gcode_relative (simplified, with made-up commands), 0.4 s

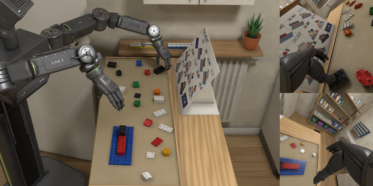R 536 -9 331, 0 0 -100, 100 0 0, 81, tips 13 -10 103, 18 89 104, 3 90 105, -11 90 102, -24 88 86. L 448 637 61, 0 0 -100, -96 29 0, 50, tips 13 -8 104, 20 -70 105, 5 -71 106, -8 -34 56, -18 -32 50. Base. Camera 1095 -815 1172, -37 68 -64, 87 49 1

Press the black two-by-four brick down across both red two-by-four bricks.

T1 G91 G1 X0.4 Y-0.1 Z-0.2
T2 G91 G1 X-12.0 Y6.2 Z-9.5 A0.2 B-0.2 C-0.7 S49.9
